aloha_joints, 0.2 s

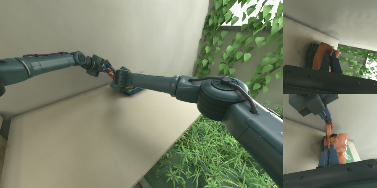R joints 96 -13 -100 56 -140 44 25, 645 217 139, 82 41 -40, 57 -46 68, 5. L joints 107 43 -117 59 120 -28 -116, 742 323 146, 79 -27 -55, 43 -38 82, 6. Torso joints 266. Base. Head 8 33. Camera 118 13 395, 83 12 -54, 14 -99 0
[1.872, 0.749, -2.034, 1.037, 2.089, -0.488, -2.029, 0.05, 1.680, -0.234, -1.745, 0.975, -2.444, 0.765, 0.432, 0.04, 0.266, 0.000, 0.000, 0.000, 0.141, 0.576]

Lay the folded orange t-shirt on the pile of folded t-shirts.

[1.861, 0.786, -2.040, 1.082, 2.068, -0.465, -2.022, 0.07, 1.658, -0.247, -1.752, 0.993, -2.493, 0.780, 0.487, 0.00, 0.266, 0.000, 0.000, 0.000, 0.139, 0.576]
